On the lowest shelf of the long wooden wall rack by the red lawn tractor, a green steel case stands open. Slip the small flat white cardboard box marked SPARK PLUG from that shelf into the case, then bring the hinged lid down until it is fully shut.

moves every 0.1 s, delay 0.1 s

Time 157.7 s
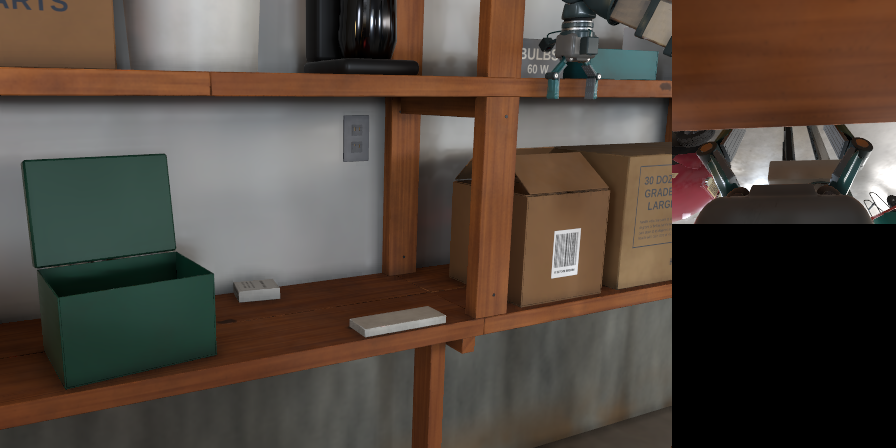C512 R628508600500600500590500543096e643462582

hold
R500500494500498500500
R501501485500496500500
R500505471500491500500
R497510457500486500500
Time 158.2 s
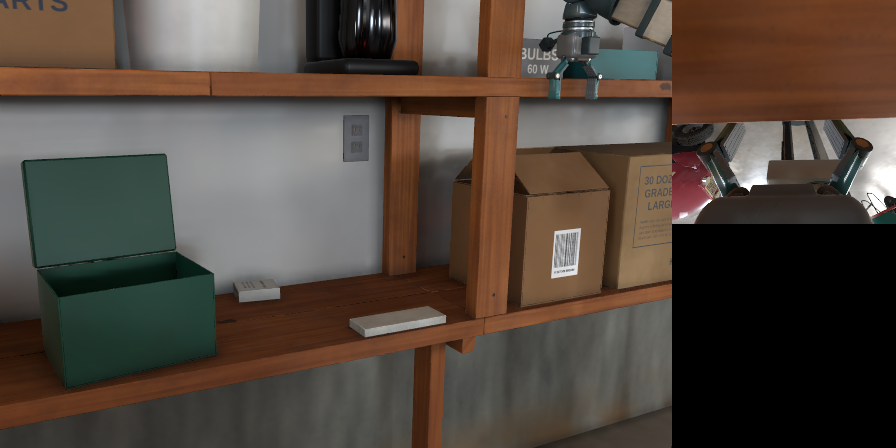C512 R628509597500600500589500545096e643462581

R492518449500482500500
R486526447500480500500
R480535452500480500500
R475541459499480500500
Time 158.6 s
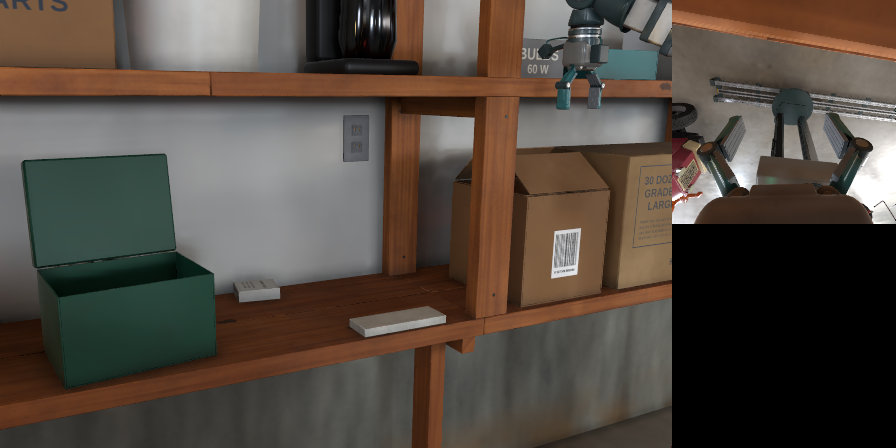C512 R625515581500600500579500562096e642467567

R473542467499482500500
R474540474499485500500
R478532482500489501500
R485523488500493501500
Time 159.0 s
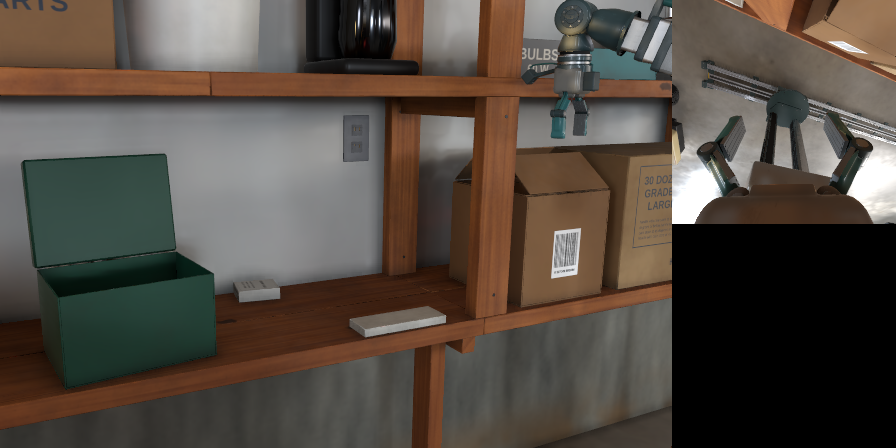C512 R616528570501600500565499576096e636478557

R491513494500496501500
hold
hold
hold
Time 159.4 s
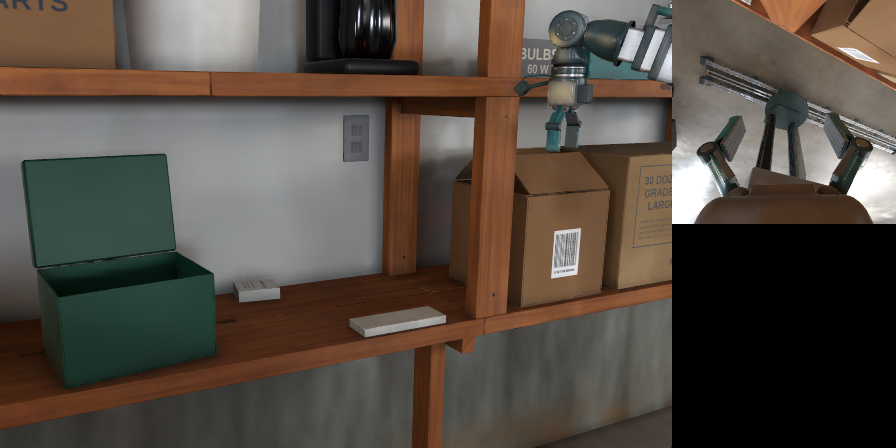C512 R613533568500600500561500579096e633483554

hold
R500501500
R500504500e500504500
R500509500e500509500
R500515500e500515500
R500522500e500522500
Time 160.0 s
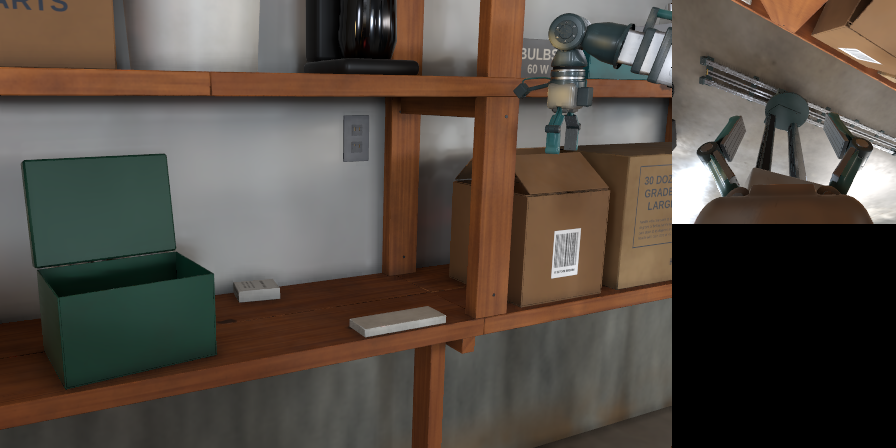C512 R613535568500600500561500579096e633484554

R500528500e500528500
R500534500e500533500
R500532500e500531500
R500528500e500528500
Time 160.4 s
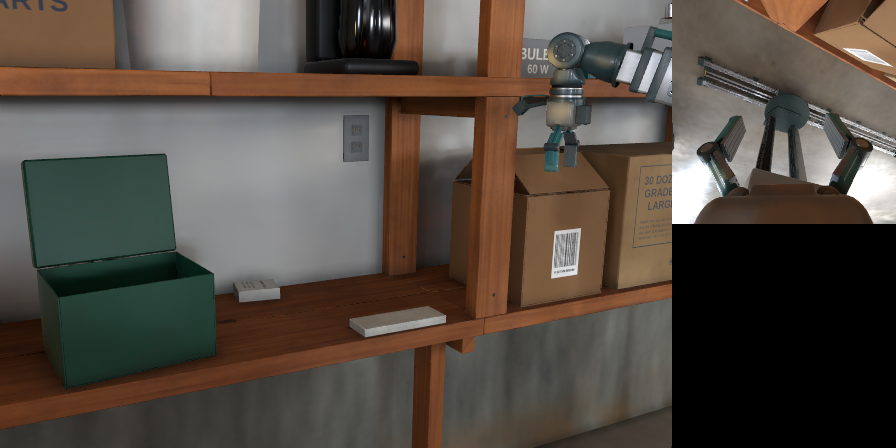C512 R613544568500600500561500579096e633492554

R500526500e500526500
R500525500e500525500
R500523500e500523500
R500522500e500523500
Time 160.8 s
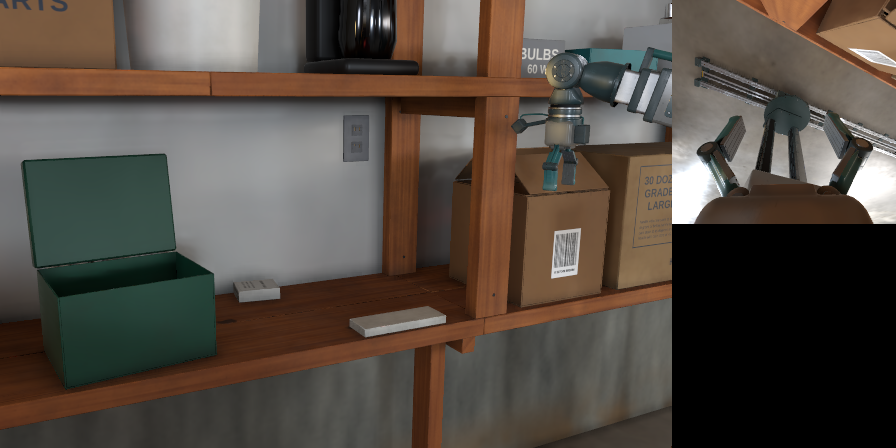C512 R613554568500600500561500579096e633503554

R500524500e500525500
R500527500e500527500
R500527500e500527500
R500526500e500526500
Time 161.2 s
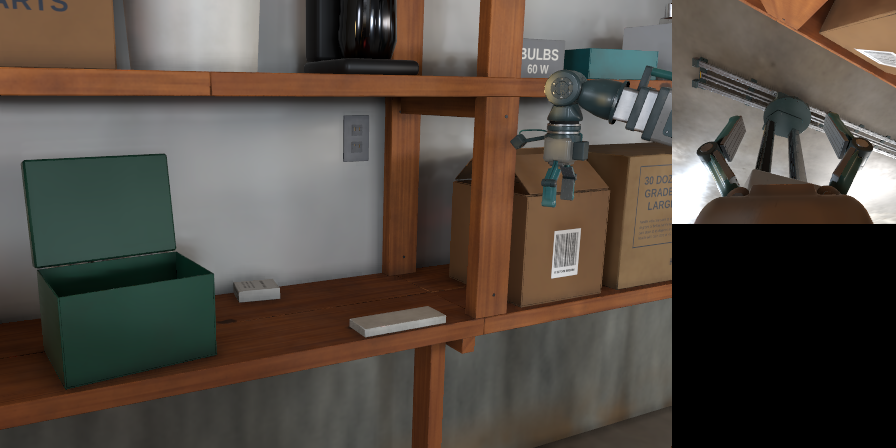C512 R613561568500600500561500579096e633510554

R500525500e500525500
R500525500e500525500
R500524500e500525500
R500526500e500526500
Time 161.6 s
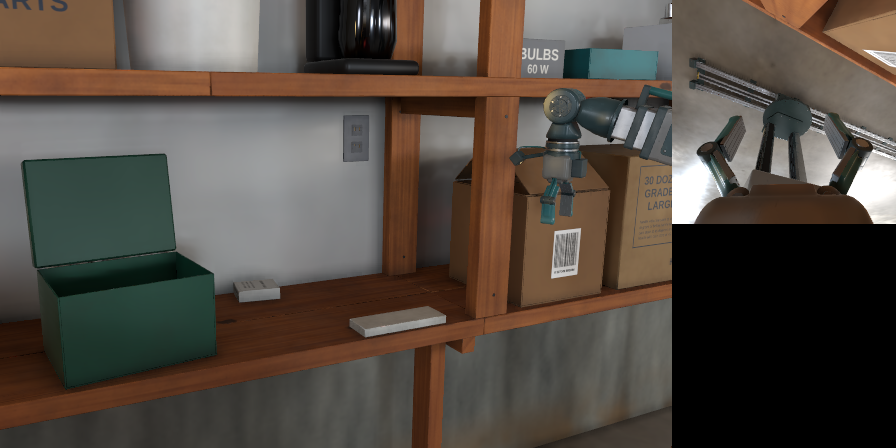C512 R613569568500600500561500579096e633518554

R500525500e500526500
R500526500e500526500
R500524500e500525500
R500521500e500522501
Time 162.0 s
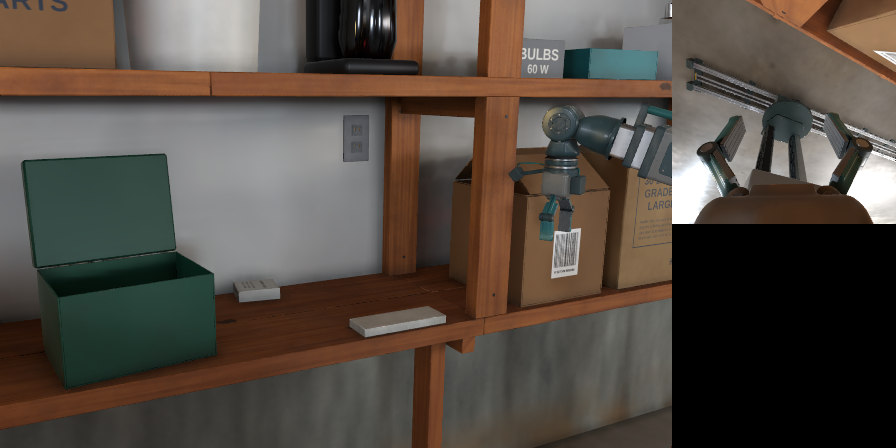C512 R613578568500600500561500579096e633526554

R500515500e500516501
hold
R500503500
hold
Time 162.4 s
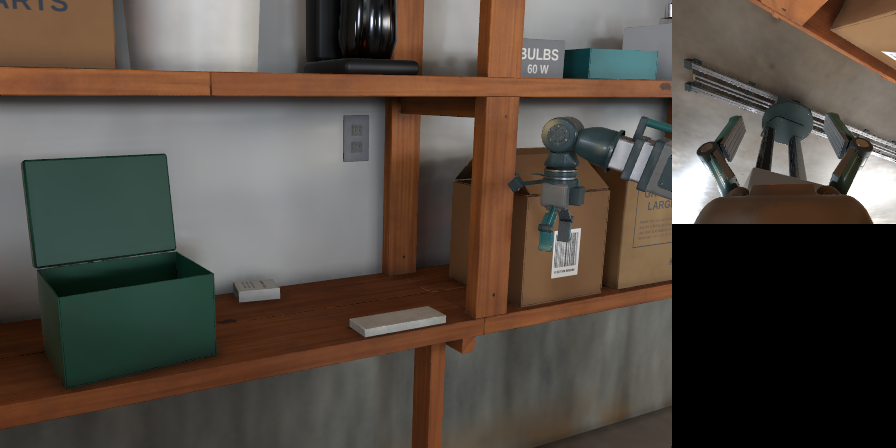C512 R613582568500600500561500579096e633532554

hold
B500501500
B500507500
B500516500
B500527500
B499537500
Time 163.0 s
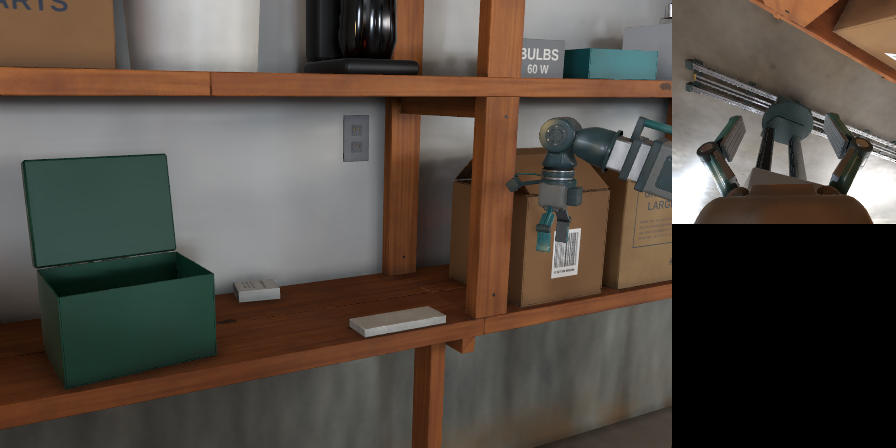C512 R611582567500600500561500579096e631532553

B499546500
B500553500
B499559500
B499564500
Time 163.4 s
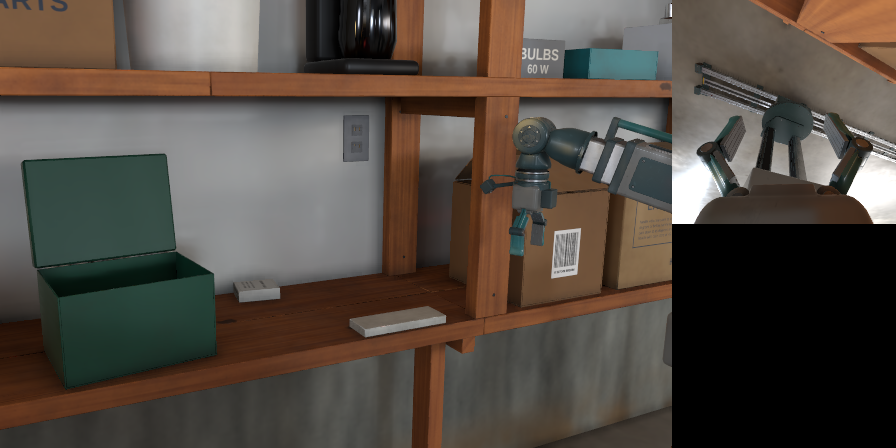C512 R594582559500600500561500579096e614532545

B499567500
B499569499
B499568499
B499566500
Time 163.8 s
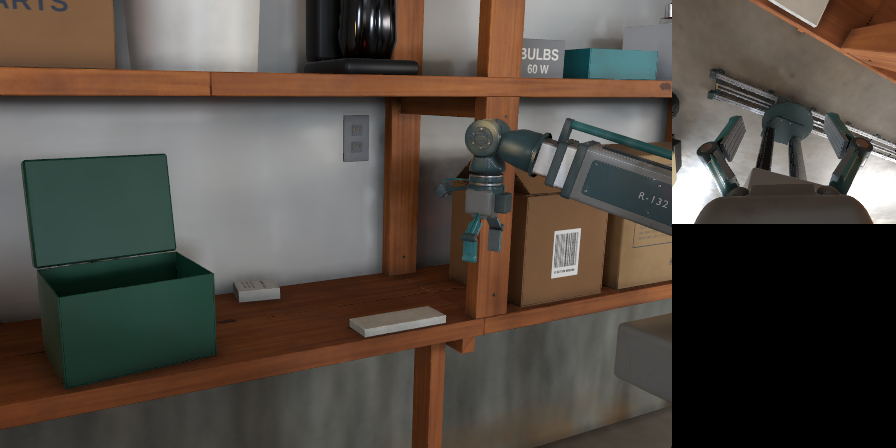C512 R568582546500600500561500579096e588532533

B499563500
B499559500
B499552500
B500544500
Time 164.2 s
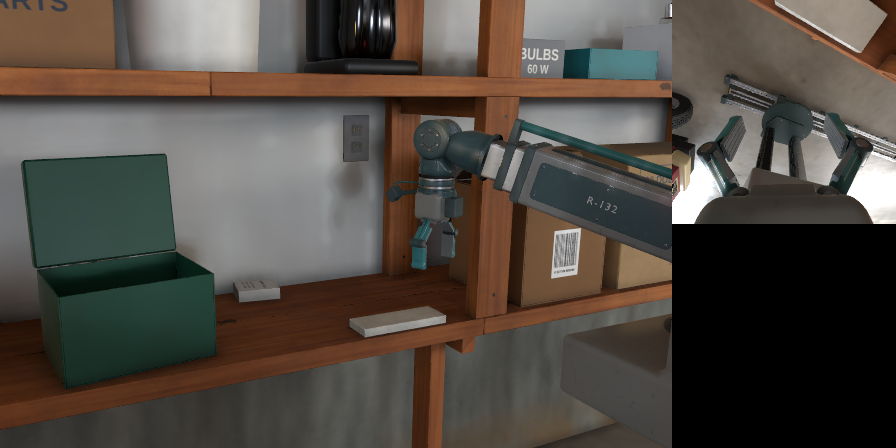C512 R544582534500600500561500579096e564532520

B500536500
B499526500
B499516500
hold
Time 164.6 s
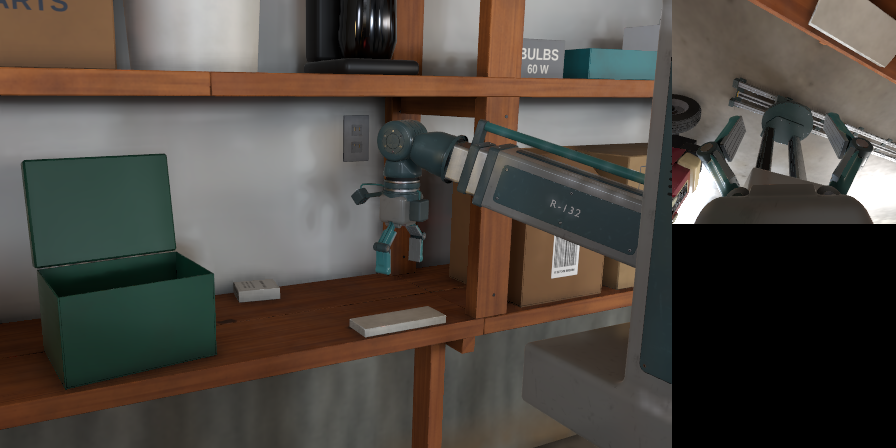C512 R528582526500600500561500579096e548532513

hold
hold
hold
hold
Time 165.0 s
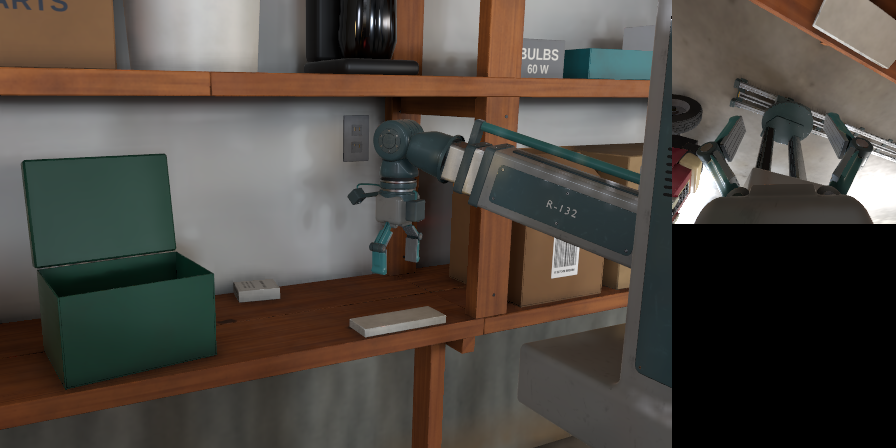C512 R528582526500600500561500579096e548532513

hold
R493503510500497500492
R485506521501494501500
R474510537502490502500
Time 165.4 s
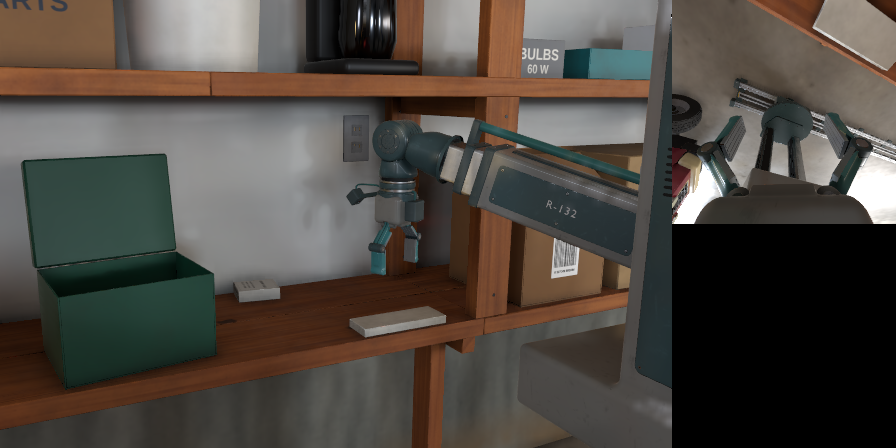C512 R526583529500600500559500581090e547533515

R466512548502486502500
R461514556503484503500
R459515559503483503500
R459515560503483503500
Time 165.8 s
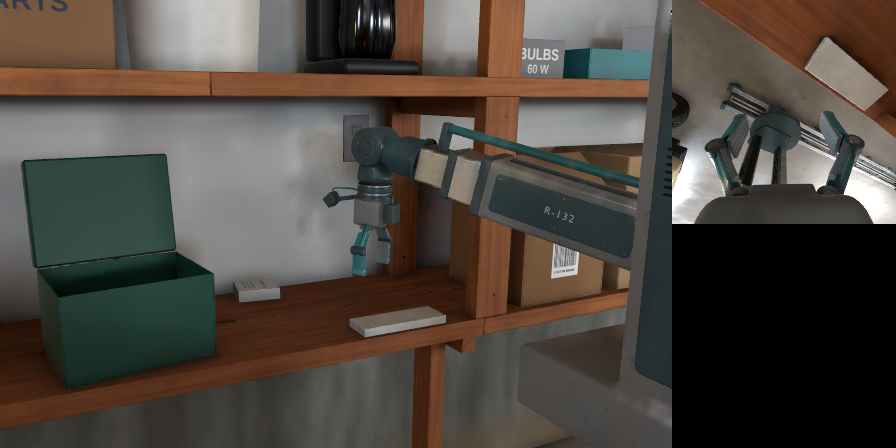C512 R516587543497600502547500588088e539535525

R459515560503483503500
R458516560503483503500
R458516559504483503500
R459516559504483503500
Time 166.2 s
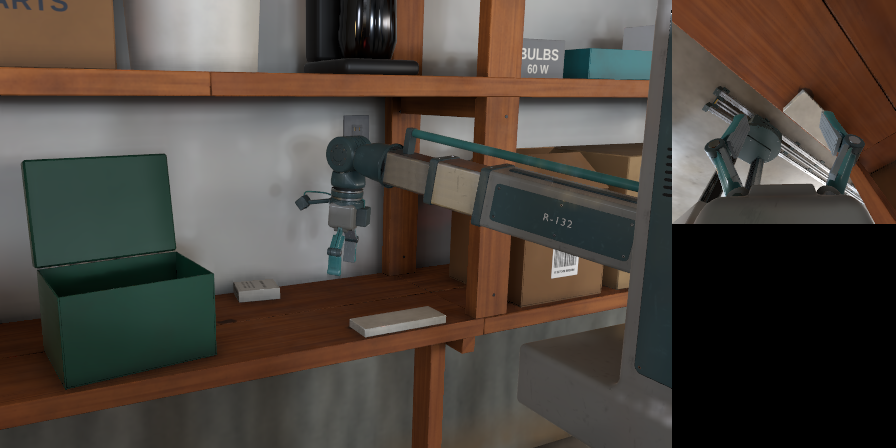C512 R502592562493600504529498596088e527539542

R459515559504483503500
R459515560503483503500
R459516560503483503500
R459517559503483503500
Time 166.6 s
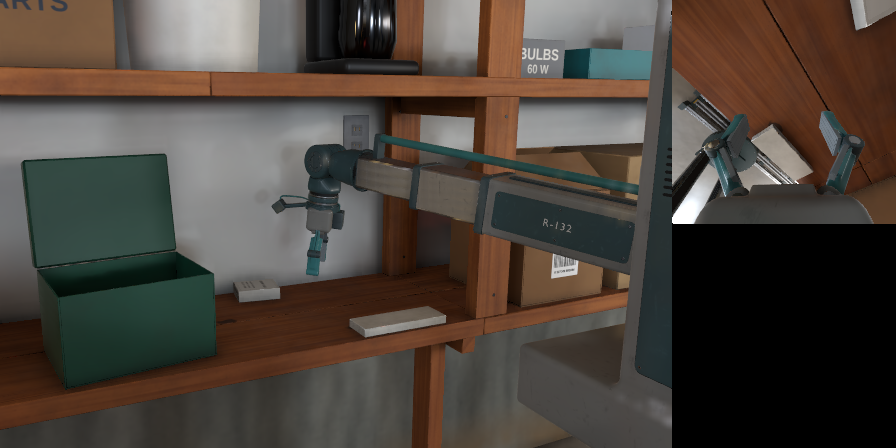C512 R489597582489599506510495599088e515543560

R460518559503483503500
R460519559503483503500
R461519559503483503500
R463521558503483503500
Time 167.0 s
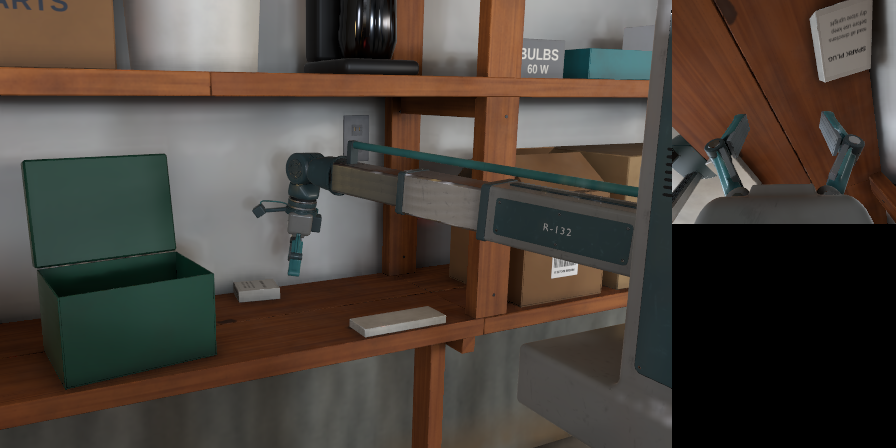C512 R475603601485599506491493599088e503548578

R466523555503484503500
R473521546503486503500
R480518534502489502500
R488512521
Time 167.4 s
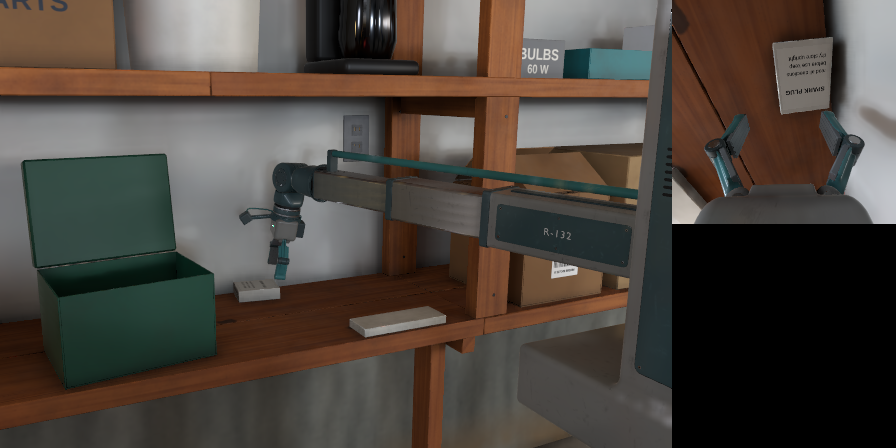C512 R465610618481598506473489596088e494554596

R494506512501496501500
hold
hold
R500500501
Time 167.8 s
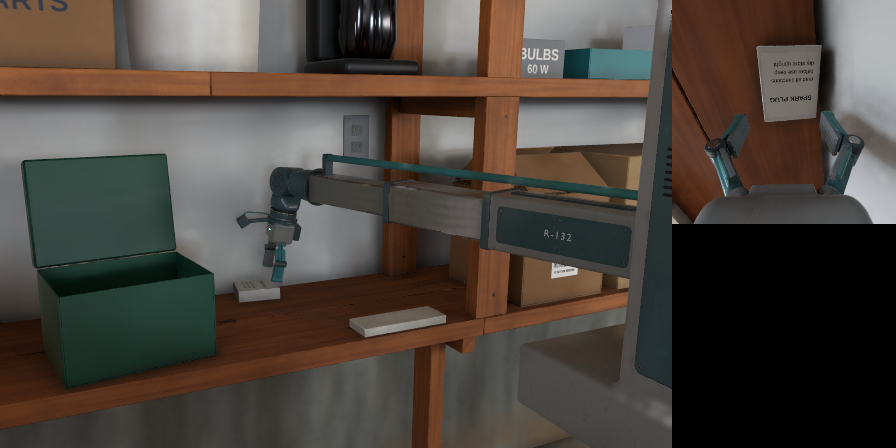C512 R462612623480598506469488594088e491557601

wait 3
R497507502499500500500
R495513504498501499500
R493518506497501499500
R493519506496501499500
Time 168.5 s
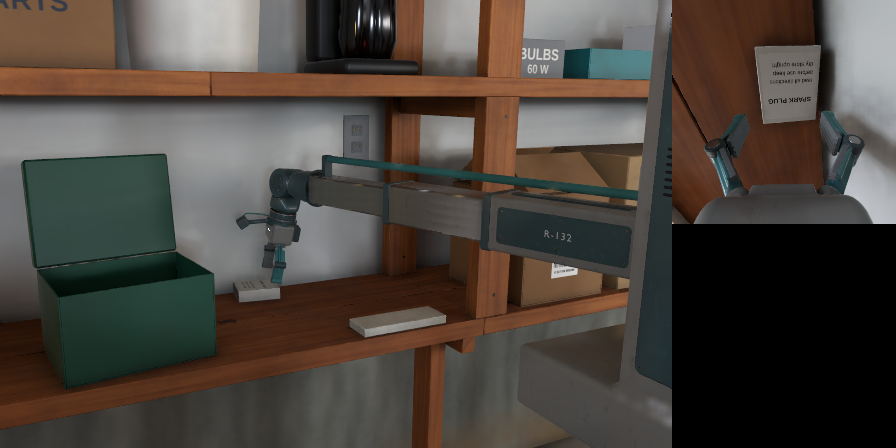C512 R462614623480598505469489594088e491558602

R494518504496500499500
R496517502496500499500
R497514500495500498500
R498512498494501498500
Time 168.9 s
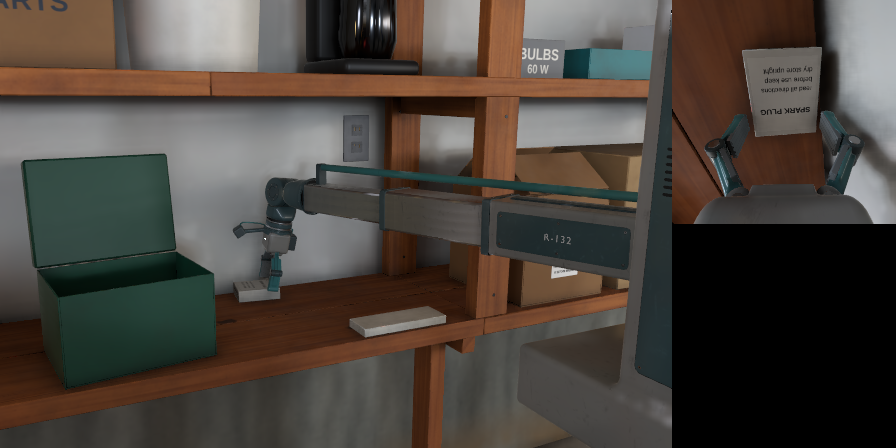C512 R460620625481598501469493595088e488564606

R499509498495501498500
hold
R500502499498500499500
R499501500
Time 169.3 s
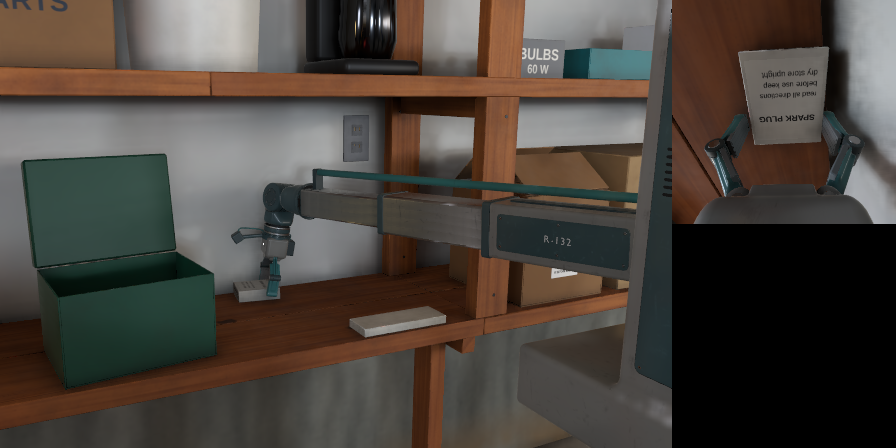C512 R459623624483599496470499595088e486567609

hold
R500500500500500500480
R500500500
hold
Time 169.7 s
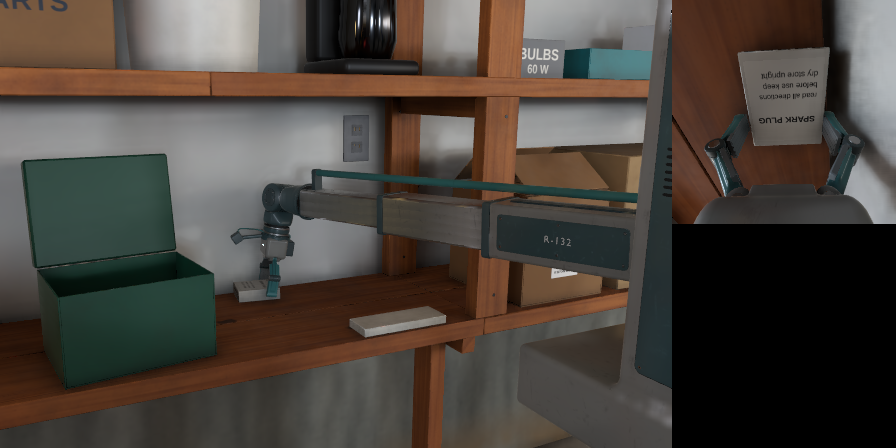C512 R459624624484599495470500595088e486567609

hold
hold
hold
hold
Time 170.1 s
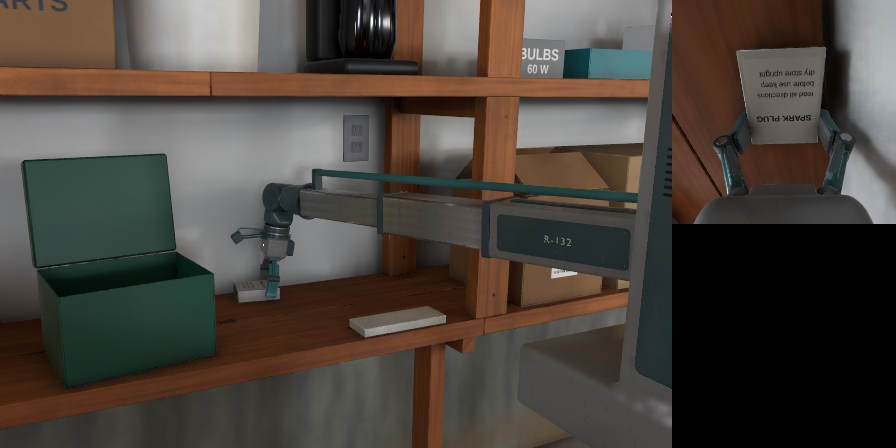C512 R459623624484599495470500595078e486566609

hold
R499491496500499501500
R498479491499498501500
R495464479499496502500
R493455468499495502500
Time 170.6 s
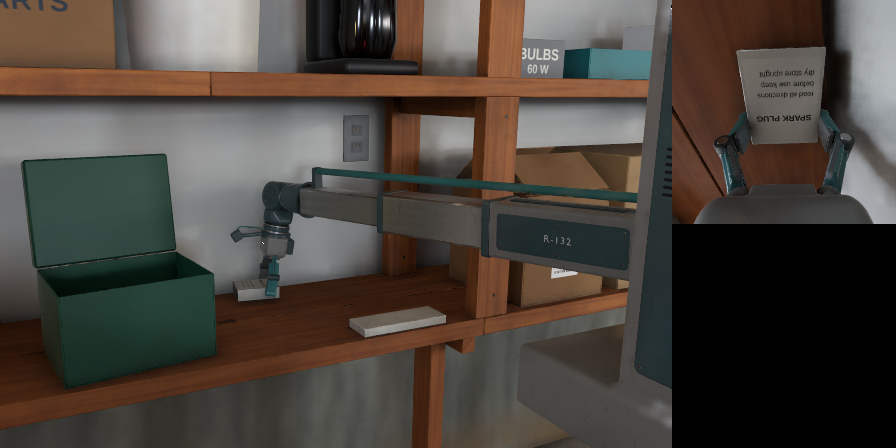C512 R459621623483598495469500595077e486564608

R490452459499495503500
R488452453498495503500
R486454450498496503500
R486457448498496502500
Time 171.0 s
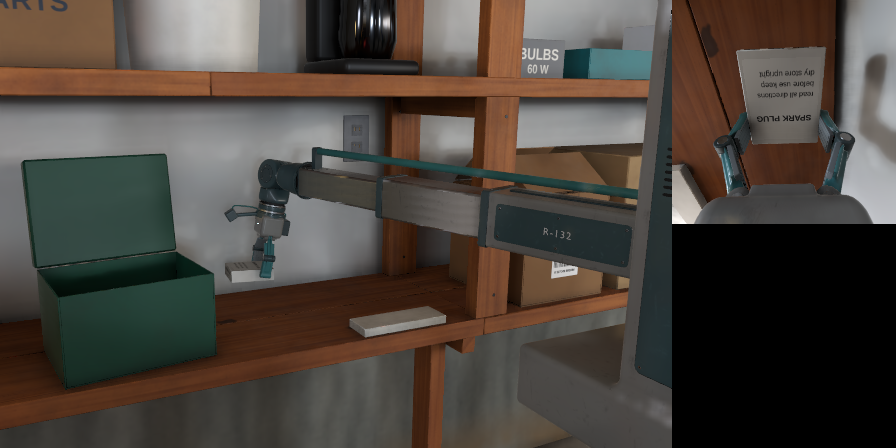C512 R456606612481598493464500593077e485552598

R485458447499496502500
R485460446499496502500
R483461445499495502500
R481463444498496502500
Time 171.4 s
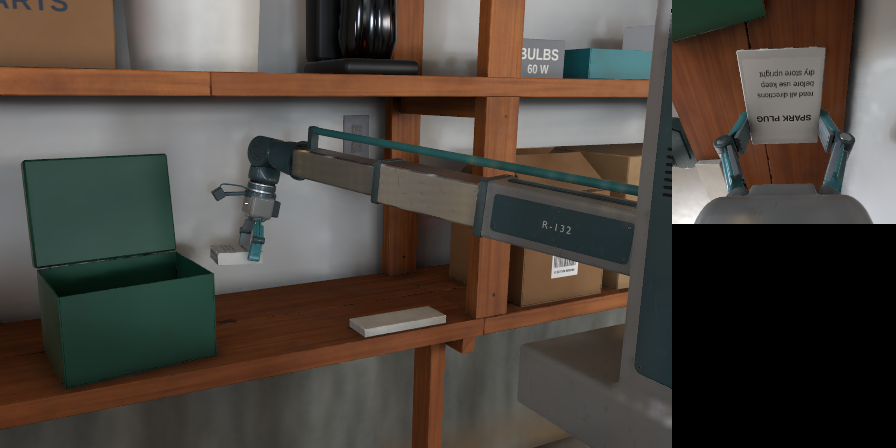C512 R451592594479597490460500592077e482539583

R476467443498496502500
R472472444499496502500
R466479445499496501500
R460486447500496501500
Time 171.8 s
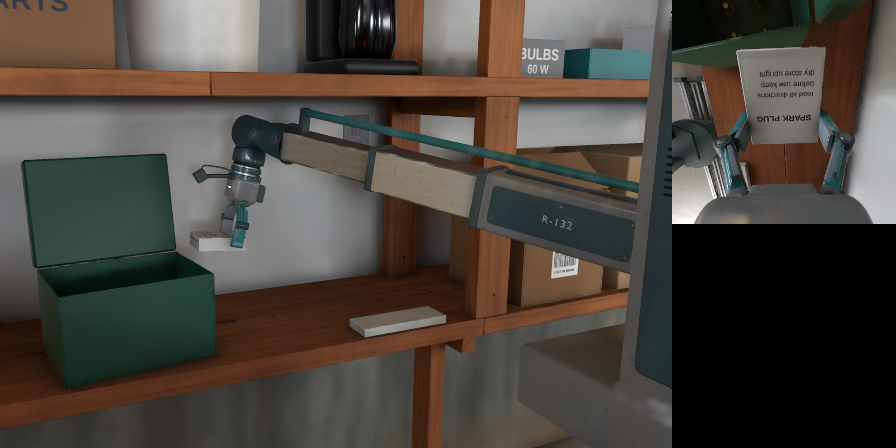C512 R444581576477597488456501590077e477530568

R455492449500496500500
R451496451
R449500453501497499500
R448503454501497499500
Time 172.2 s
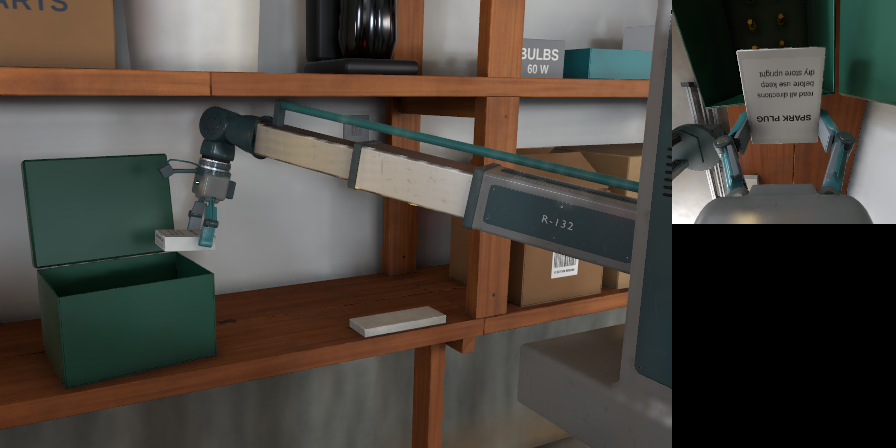C512 R430577559478597487452500588077e464527554

R447506456501497498500
R447507457501497498500
R449509459502497497500
R452510462502497497500
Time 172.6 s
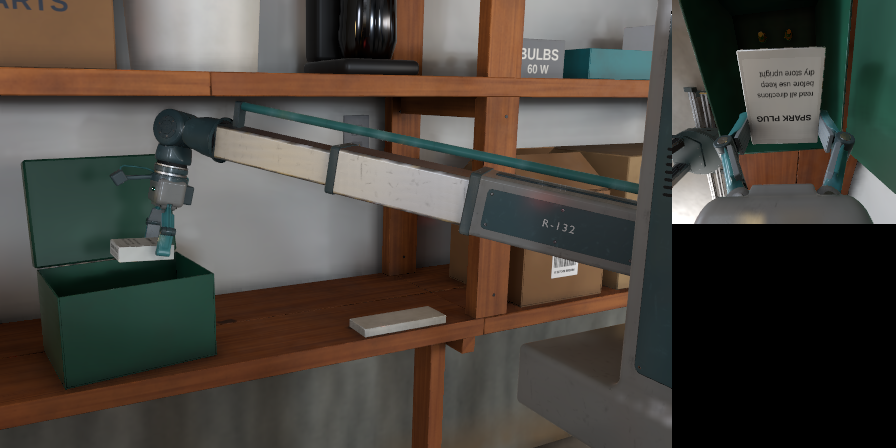C512 R413579544480597488449500586077e447527541

R461510469502497497500
R471509477502497497500
R483506486
R491503492
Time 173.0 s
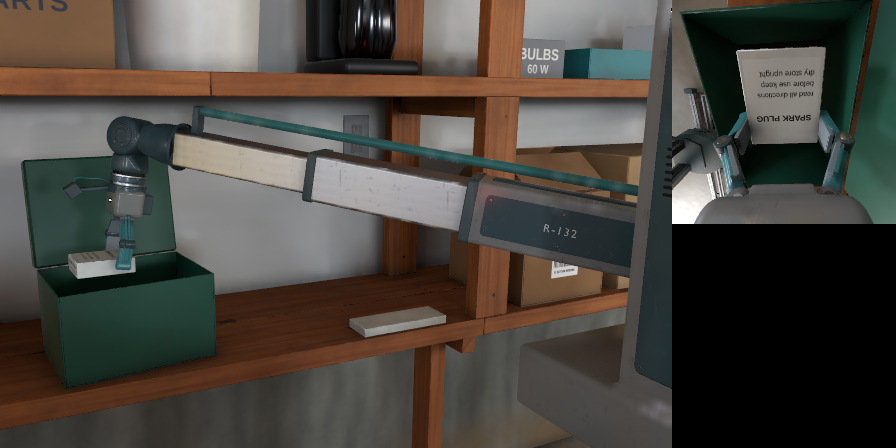C512 R399582533484598490446500584077e432530530

hold
hold
hold
R500510501
